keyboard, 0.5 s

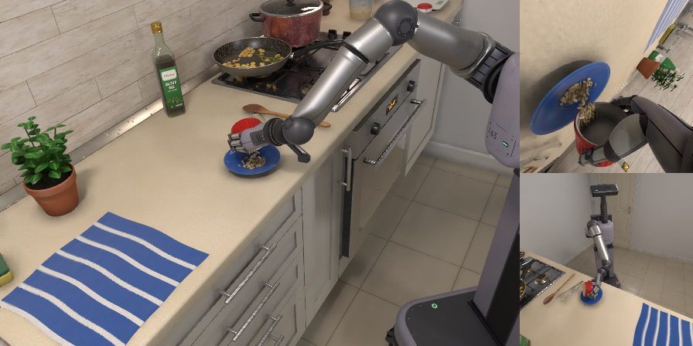R -72 618 984, -15 37 92, -95 21 -24, 81, tips 13 -4 104, 18 94 101, 4 90 106, -10 87 103. Camera 695, -5 60 80, 100 8 0

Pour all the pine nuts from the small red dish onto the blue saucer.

> d1 r1 s6 i7 e2 l2 x12
